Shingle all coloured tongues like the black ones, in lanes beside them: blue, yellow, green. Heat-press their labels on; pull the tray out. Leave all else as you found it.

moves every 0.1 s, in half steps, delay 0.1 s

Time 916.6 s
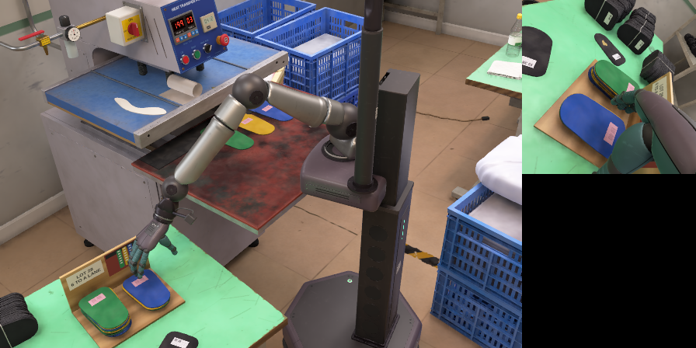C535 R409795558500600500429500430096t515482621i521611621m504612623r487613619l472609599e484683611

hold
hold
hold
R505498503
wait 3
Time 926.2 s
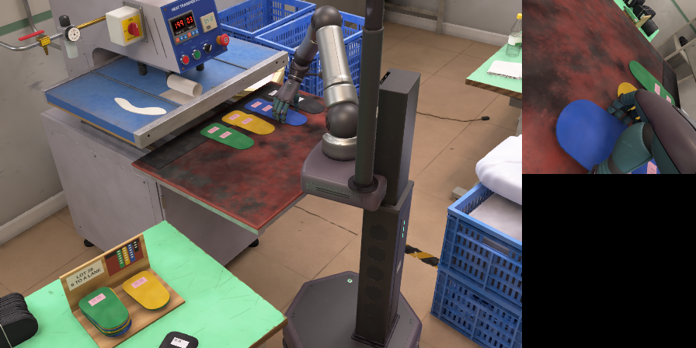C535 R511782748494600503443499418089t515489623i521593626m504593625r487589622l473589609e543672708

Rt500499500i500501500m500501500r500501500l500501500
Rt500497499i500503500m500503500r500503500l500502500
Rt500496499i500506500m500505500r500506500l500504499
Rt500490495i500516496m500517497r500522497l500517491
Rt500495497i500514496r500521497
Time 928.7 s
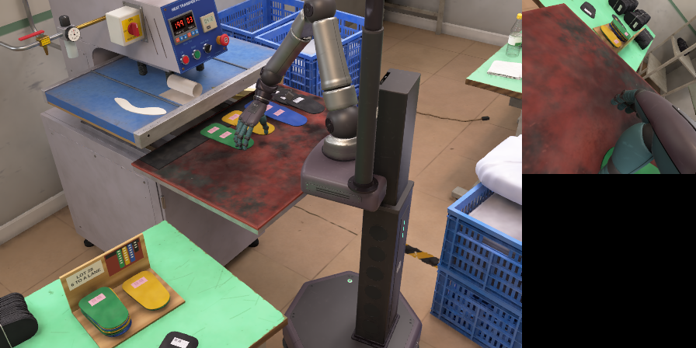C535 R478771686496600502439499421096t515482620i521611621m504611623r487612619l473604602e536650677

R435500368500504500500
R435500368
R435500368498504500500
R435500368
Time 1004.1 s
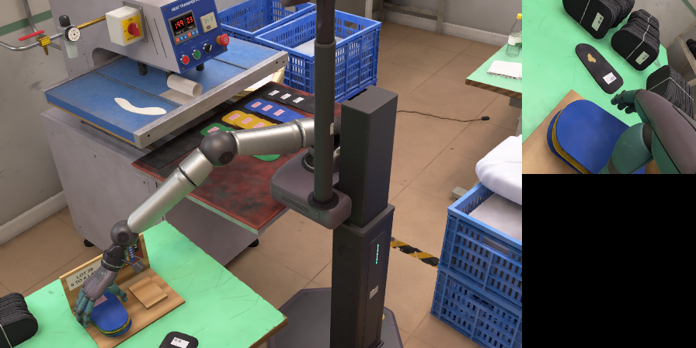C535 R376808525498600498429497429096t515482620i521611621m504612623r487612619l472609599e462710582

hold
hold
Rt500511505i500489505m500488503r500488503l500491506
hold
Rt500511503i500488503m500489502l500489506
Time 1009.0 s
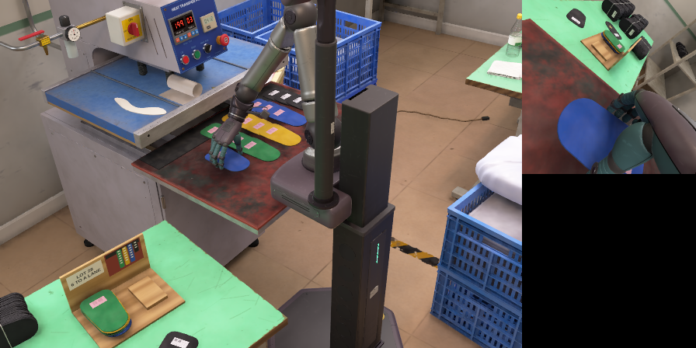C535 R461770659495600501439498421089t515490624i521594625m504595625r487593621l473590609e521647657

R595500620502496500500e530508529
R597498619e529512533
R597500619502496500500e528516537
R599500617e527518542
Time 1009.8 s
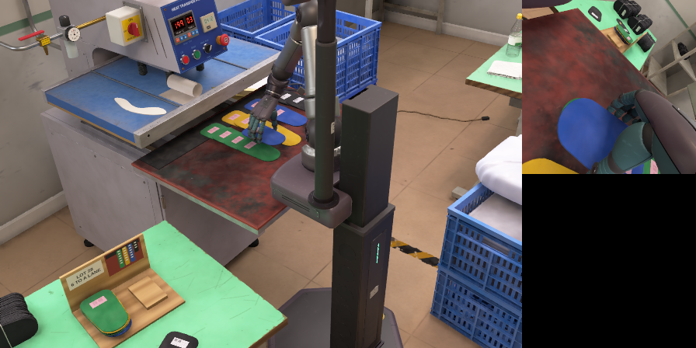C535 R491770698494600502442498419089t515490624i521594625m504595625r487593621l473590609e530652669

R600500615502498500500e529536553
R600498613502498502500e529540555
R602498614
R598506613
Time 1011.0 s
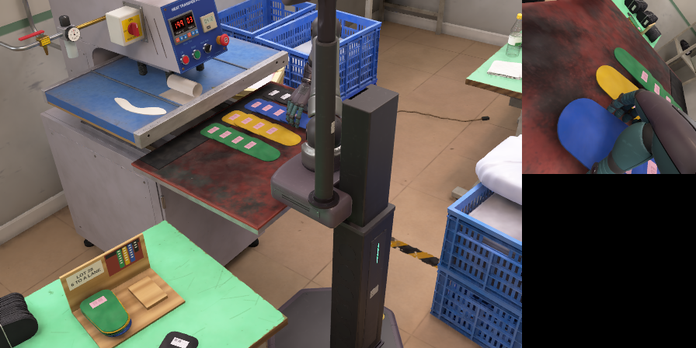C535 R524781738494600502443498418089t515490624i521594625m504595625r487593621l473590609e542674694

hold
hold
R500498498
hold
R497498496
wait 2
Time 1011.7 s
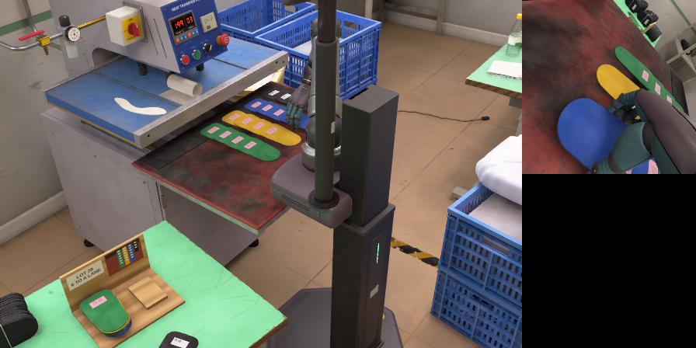C535 R524782738494600503443499418089t515490624i521594625m504595625r487593621l473590609e542674694

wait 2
Rt500502501i500498500m500499500
R500498498t501500500i500499500m500499500
Rt500498499i500502500m500502500r500502500l500502499
Rt500497499i500505500m500505500r500505500l500504498
Rt500492496i500514498m500516499r500513499l499513494
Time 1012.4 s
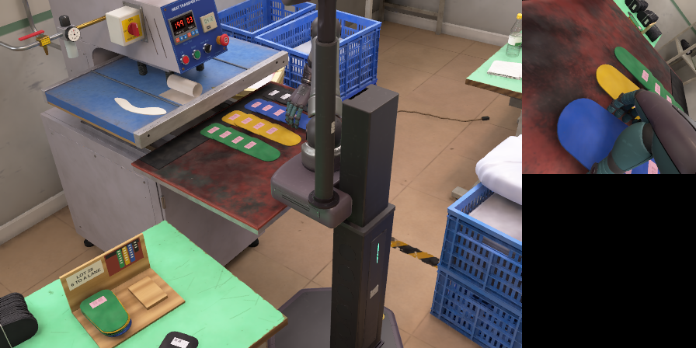C535 R523782738494600503443499418091t516489623i521595625m504595625r487593621l473590609e542674694

Rt500491495i500515496m500516497r500515497l498521489
Rt500496498i500510496m500511497r500514497l499518491
Ri500504498l499512493
Ri500503498
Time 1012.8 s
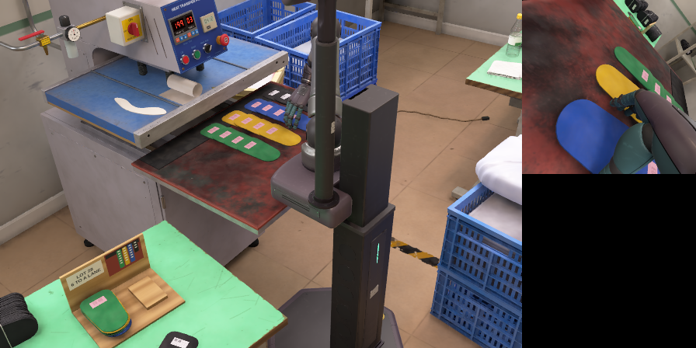C535 R523782738494600503443499418096t516481619i521608623m504611623r487609619l472605602e542674694

Ri500504498l500501499
R501492496
R503482495l500501499
R499464486l499502499
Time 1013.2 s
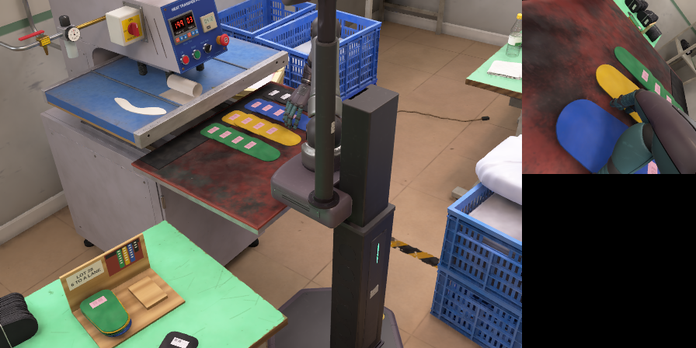C535 R523782738494600503443499418096t515482620i521607623m504612622r487613619l472608600e542674694

R491444473
R469438449
R444448423l500501499
R421468401500502500500e465436438
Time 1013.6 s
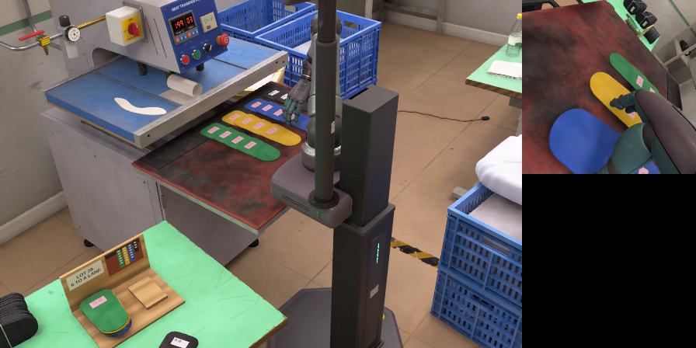C535 R522775735494600503443499418096t515482620i521607623m504612622r487613619l472609599e541669690

R407484392
R400494387
R400498385500504500500
R402498385
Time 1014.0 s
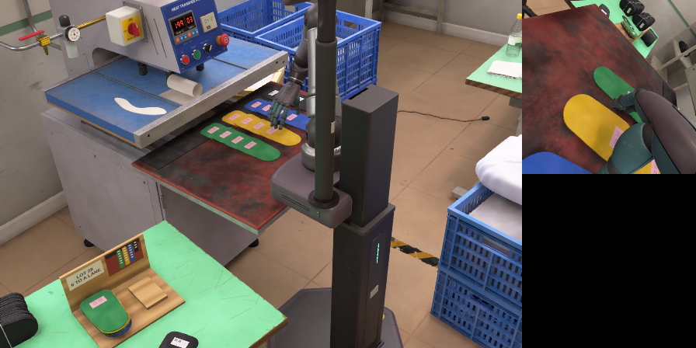C535 R508771719494600503442499418096t515482620i521607623m504612622r487613619l472610598e536659680

R404498385498504498500
R404500385
R404500385498502500500
R408500384500504500500
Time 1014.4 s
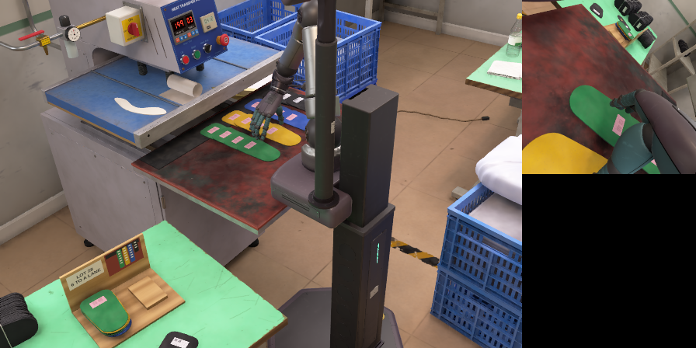C535 R492771701495600503441499419096t515482620i521607623m504612622r487613619l472610598e531653671

R407500382
R409500381500504500500e467482458
R409500381e466486462
R411500381498504500500e466490464
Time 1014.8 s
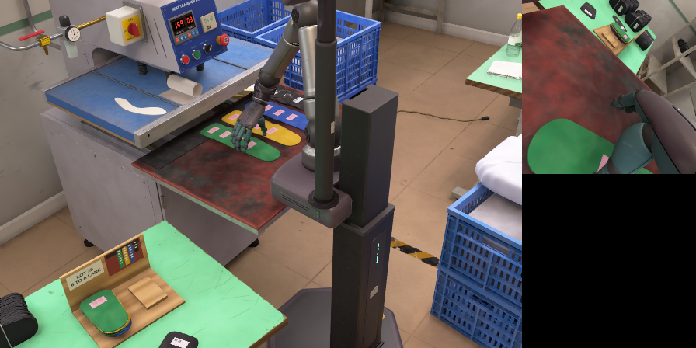C535 R476771683495600503439500421096t515482620i521607623m504612622r487613619l472610598e526650664

R411500379
R413500379498504500500
R413500379
R414500376498504500500
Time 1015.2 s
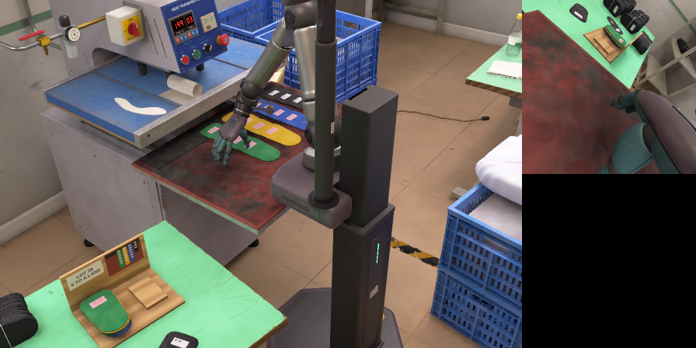C535 R461771664496600502438499422096t515482620i521607623m504612622r487613619l472610598e521648659

R415500378
R416500376500504500500
R418500376
R418498376500504500500
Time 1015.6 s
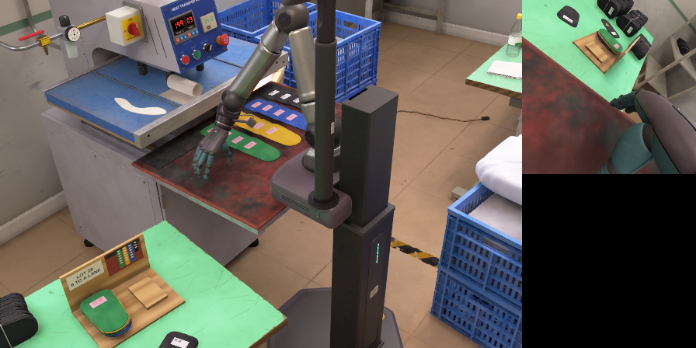C535 R447772644497600502436499423096t515482620i521607623m504612622r487613619l472610598e514649656

R420498375
R422498373498504500500e434514464
R424500372e430516455
R426500372
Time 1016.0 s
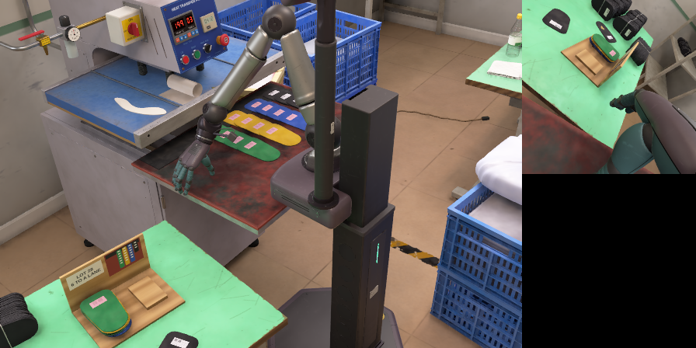C535 R433772624498600502435500424096t515482620i521607623m504612622r487613619l472610598e504651652

R425500370498502500500
R426498372498504500500
R427498370
R429498369500504500500
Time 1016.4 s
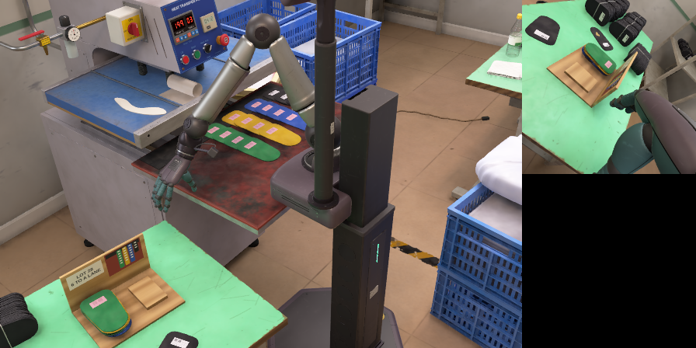C535 R420772604498600501434500425096t515482620i521607623m504612622r487613619l472610598e492654643

R431500369
R433500367500504500500
R435498366e459532386
R437498366e466538382
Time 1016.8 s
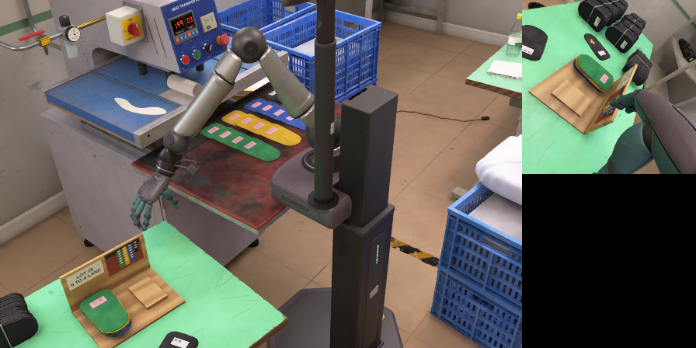C535 R408772583499600501432500426096t515482620i521607623m504612622r487613619l472610598e483658628

R439498365498504502500e470544382
R438500363
R440498363498504500500
R442508365
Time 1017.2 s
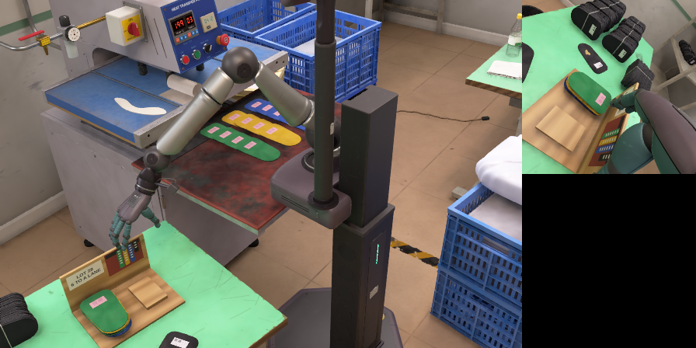C535 R398773561499600501431500428096t515482620i521607623m504612622r487613619l472610598e478664609

R446526372500504500500
R454554393
R466582423
R479592455498502500500
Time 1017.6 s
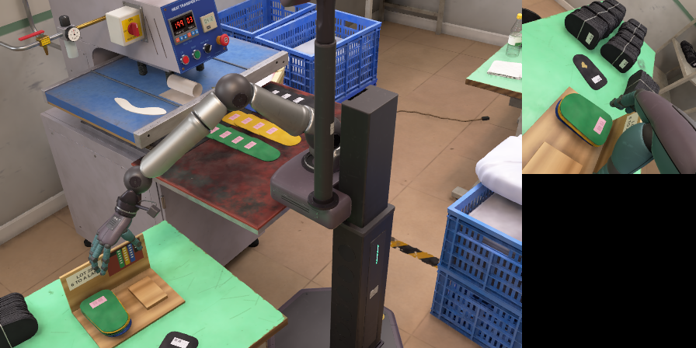C535 R388776541500600501430501429096t515482620i521607623m504612622r487613619l472610598e473676592

R488586482498504500500
R495562497
R498534502
R500514502
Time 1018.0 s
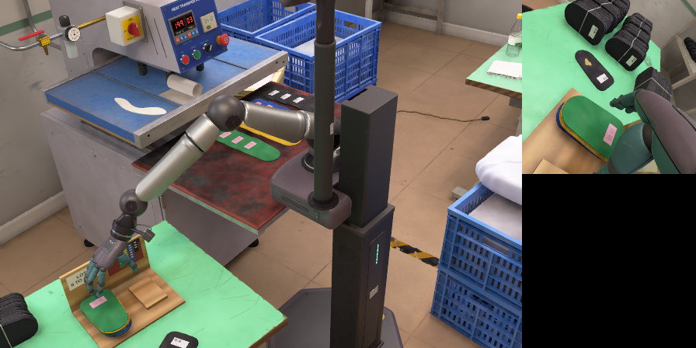C535 R385790535500600500429501430096t515482620i521607623m504612622r487613619l472610598e468687588

hold
hold
hold
hold
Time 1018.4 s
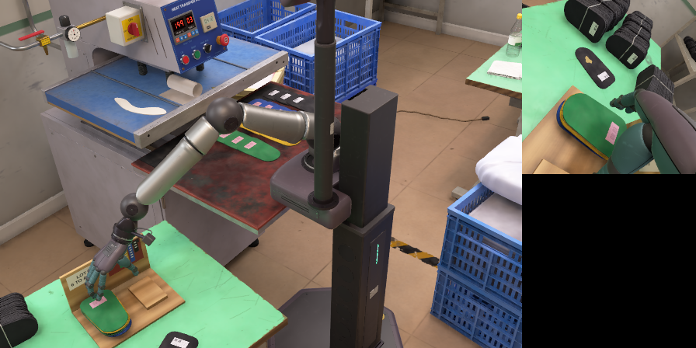C535 R384792535500600500428500430096t515482620i521607623m504612622r487613619l472610598e467688588

hold
R504498501
R507498503
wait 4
R492510491
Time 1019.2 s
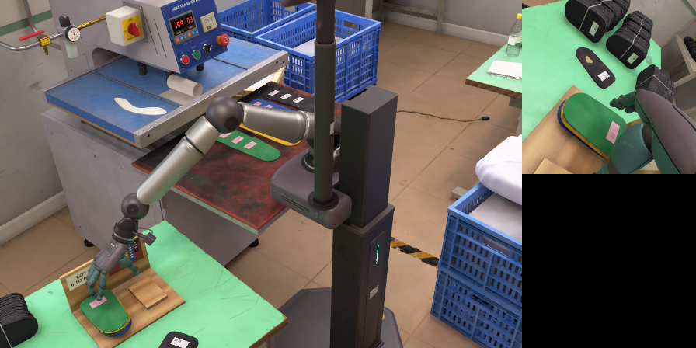C535 R385792535500600500428500430096t515482620i521607623m504612622r487613619l472610598e467688588

R482522479498500502500e491542475
R466542460
R455556448
R456566452498498502500
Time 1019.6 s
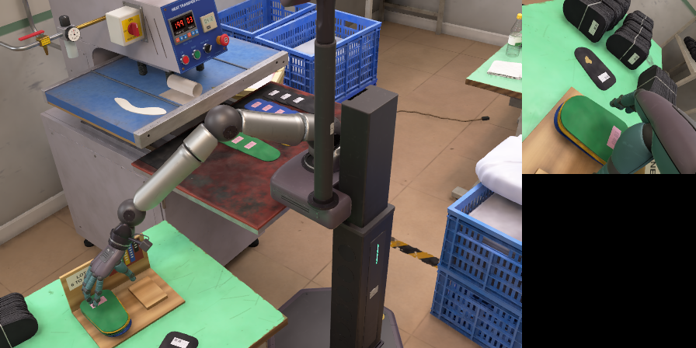C535 R381796532499600500428499430096t515482620i521607623m504612622r487613619l472610598e466693585

R468570462496498503500
R484558479
R494540491497500505500
R500520498
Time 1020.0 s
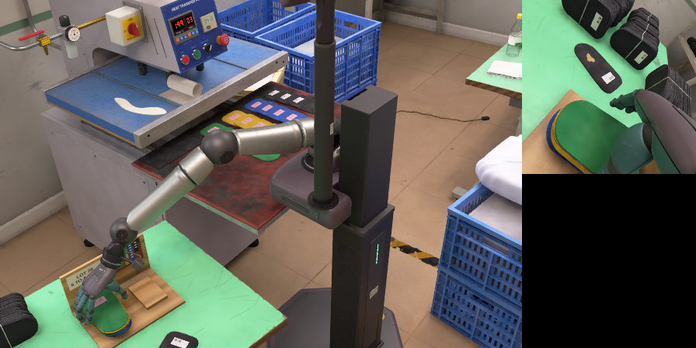C535 R376807526499600499429498430096t515482620i521607623m504612622r487613619l472610598e462709581

R502508500498500502500
hold
hold
R502498502
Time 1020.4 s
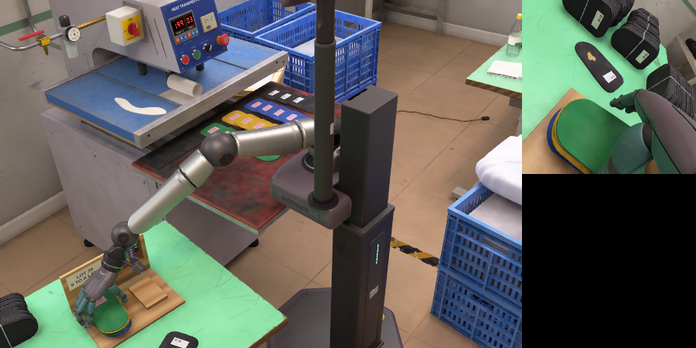C535 R375809525498600498429497430096t515482620i521607623m504612622r487613619l472610598e462711581

hold
Rt500513504i500487502m500488503r500488503l500490506
hold
Rm500489502r500490502l500491506
Ri500489500m500488501r500488501
Rt500492497i500501500m500488500r500487500l501497502
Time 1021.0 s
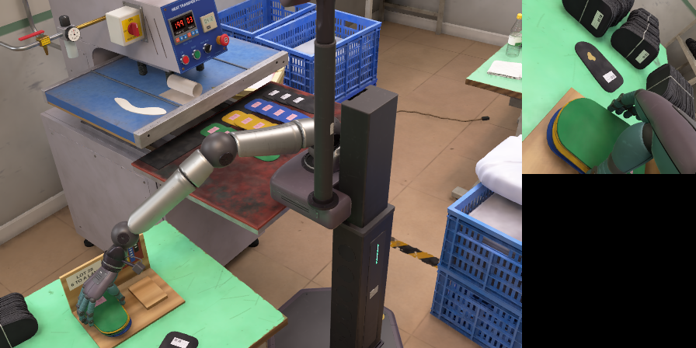C535 R375809525498600498429497430092t515492624i521596625m504601625r487601621l472600604e462711582

Rm500488500r500488500l501496502
Rt499500500i500499500m500502500r501500500l501493503
Rt499506502i500496500r500499500
Rt499506502m500505500l500496502
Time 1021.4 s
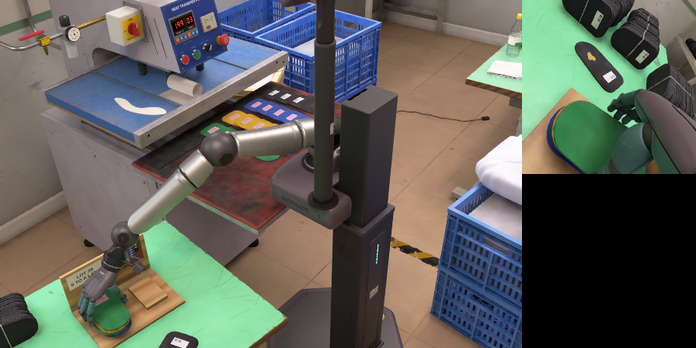C535 R375809525498600498429497430094t516484621i521596625m504590625r487590622l473595607e462711582

Ri500498500r500499500
R502494500t500507503i500493500m500494500r500499500l500496501
R502486500l500495501
R504466499l500497500
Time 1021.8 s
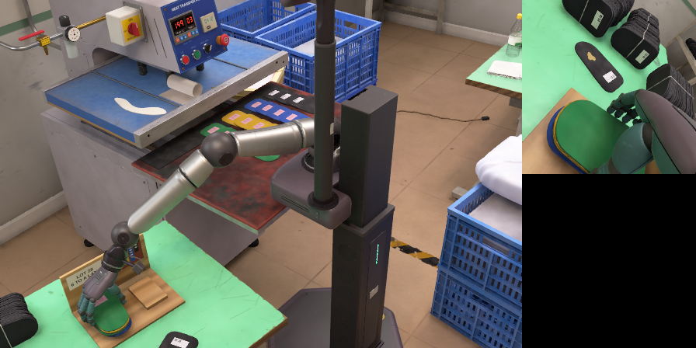C535 R375809525498600498429497430090t515488623i521592625m504594625r488591621l473589609e462711582

R506442499i500496500m500498500l499500499
R507412496l499503498
R509386494r500499500l499503498
R511364496
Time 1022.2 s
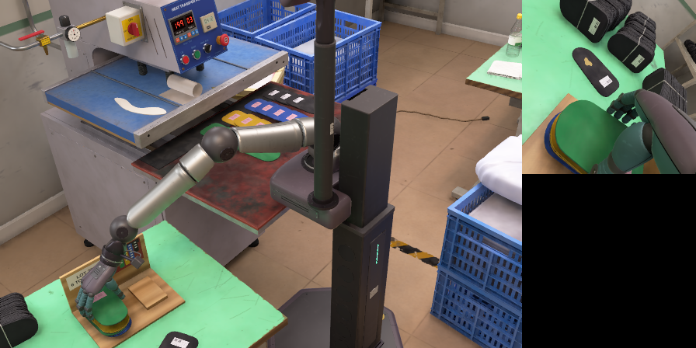C535 R376802525497600498429497430088t515488623i521590625m504592625r487591621l473582611e463706582

R514356499
R523366522500498500500
R536390556502496500500e539398533
R549424592
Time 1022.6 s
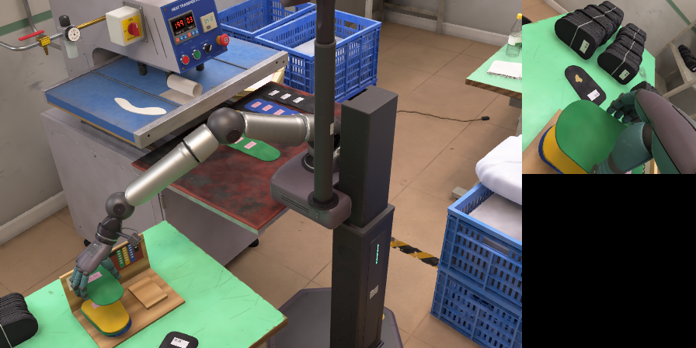C535 R377780525497600498429496430088t515488623i521591625m504592625r488590621l473582611e469691582

R558456617502496502500
R562480628502496502500
R565494632
R567498633502494500500
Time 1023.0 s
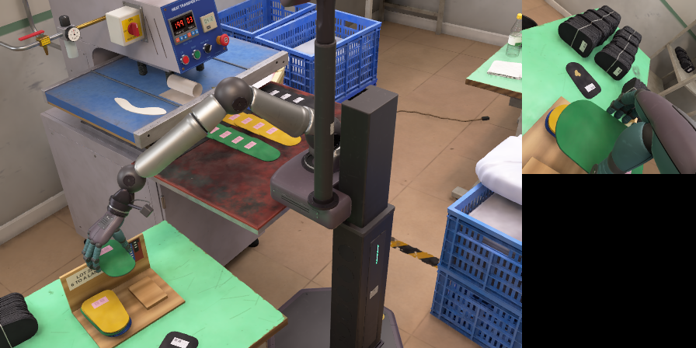C535 R385770541496600498430496428088t515488623i521591625m504592625r488590621l473582611e474674594

R567500633
R569498633502494500500e525450605
R569498631e529454602
R571498631502496500500e534460601
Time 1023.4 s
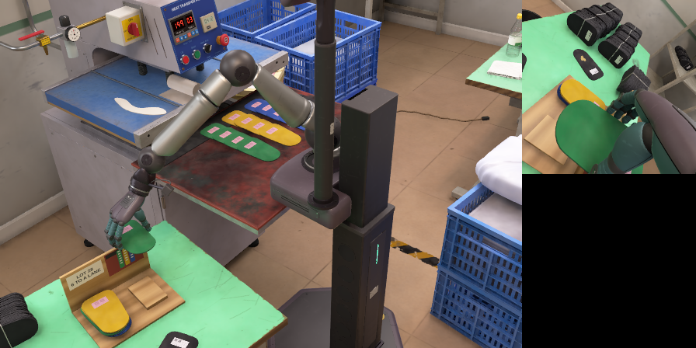C535 R396770563496600499432497426088t515488623i521591625m504592625r488590621l473582611e477664612

R571498631502496500500e537466603
R573500630502496500500e542470600
R573498630502496502500e547472593
R576500628500496500500e554474585
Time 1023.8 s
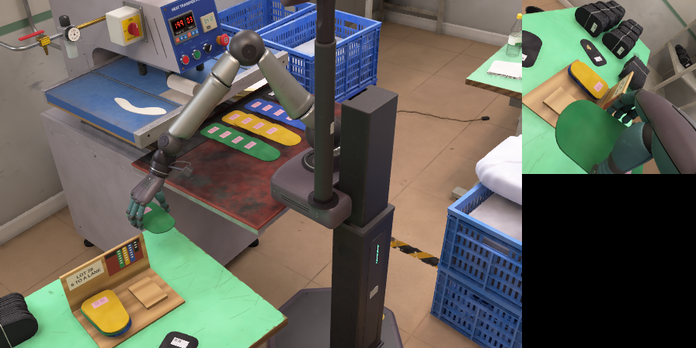C535 R407770584496600500434497425088t515488623i521591625m504592625r488590621l473582611e483657629

R576500628500496500500
R578500627502496500500
R580498625502494500500
R582498624
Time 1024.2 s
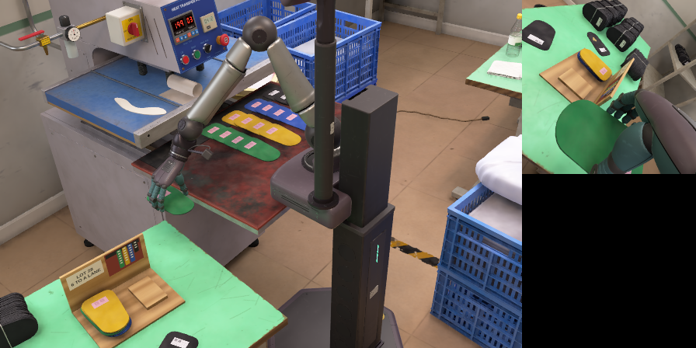C535 R419770604495600500436497424088t515488623i521591625m504592625r488590621l473583611e493653643

R583498622502496500500
R585500622502496502500
R589500619502496502500e562484526
R591500619502496500500e559484519
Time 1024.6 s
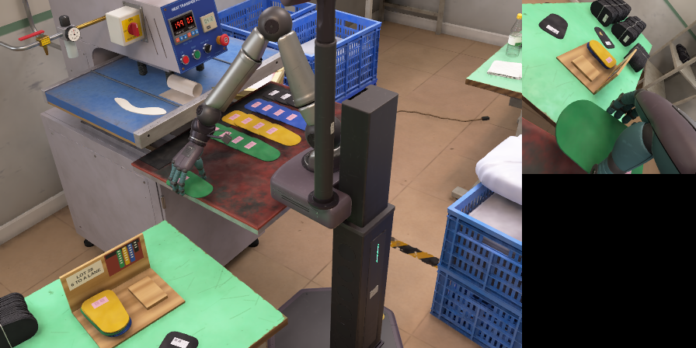C535 R432770624495600501438498422088t515488623i521591625m504592625r488590621l473583611e504650651

R594498616500496500500e556486513
R596498613500496500500
R600500611502496500500
R603500608502496500500
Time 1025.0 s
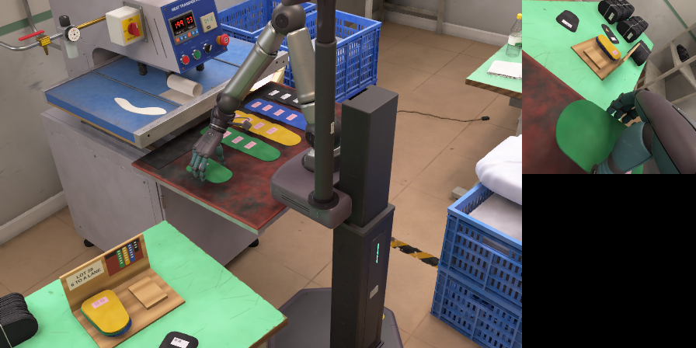C535 R446770643494600501439498421088t515488623i521591625m504592625r488590621l473583611e513648654

R608500603502496500500
R613498598502496500500
R616498593502496500500
R623498584502496500500
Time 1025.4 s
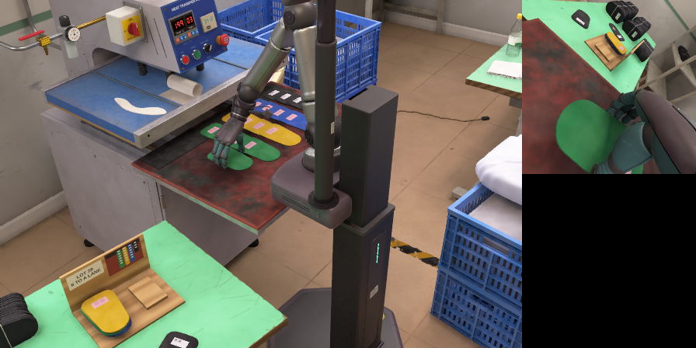C535 R463770660494600502441498419088t515488623i521591625m504592625r488590621l473583611e521647656

R627500577502496500500
R631506566
R631518553
R610536541
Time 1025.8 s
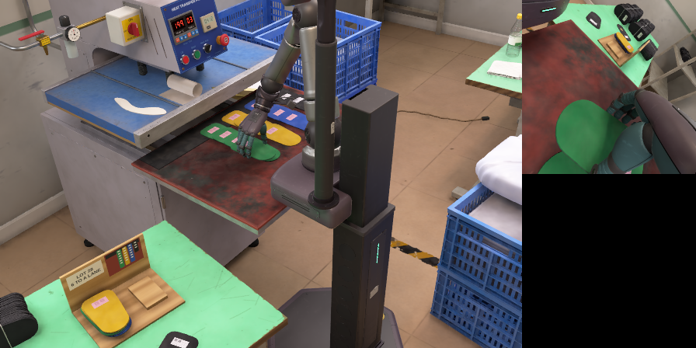C535 R483770673493600503443498418088t515488623i521591625m504592625r488590621l473583611e528646657

R571556529
R534560518e494530560
R510550510
R503530504
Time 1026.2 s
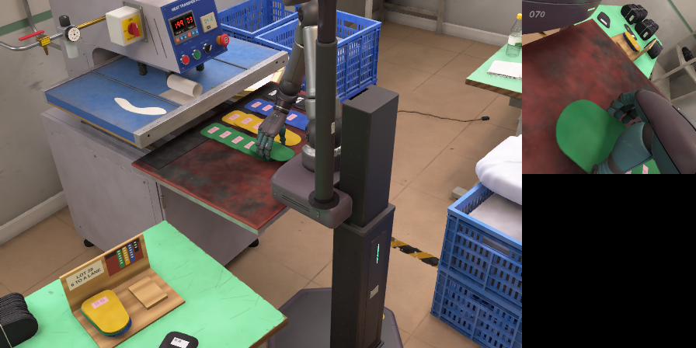C535 R497778679493600503443498418088t515488623i521591625m504592625r488590621l473584611e531649665

R500514500
hold
hold
hold
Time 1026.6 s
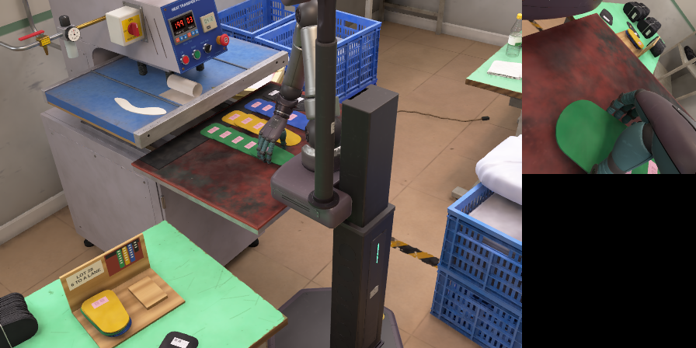C535 R497782679494600503443499418088t515488623i521591625m504592625r488590621l473584611e530651668

hold
hold
R500500498
hold
hold
R502500498
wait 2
Rt500503501i500498500m500499500l500501500
Rt501500500i500499500m500499500l500499500
R502498498t500498499i500502500m500502500r500502500l500502499
Rt500496498i500504500m500505500r500505500l500504499
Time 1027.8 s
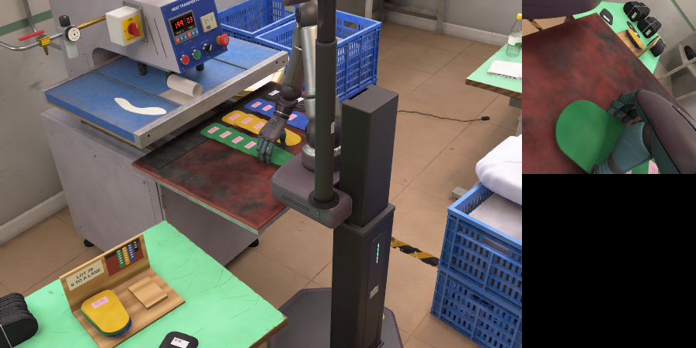C535 R497782679494600503443499418089t515487623i521591625m504592625r488590621l473584611e530651668

Rt499491495i500513500m500517499r500517500l499516494
Rt500489493i500520496m500518497r500520497l499520491
Rt500495497i500515496l500515493
Rt500502501l500510495
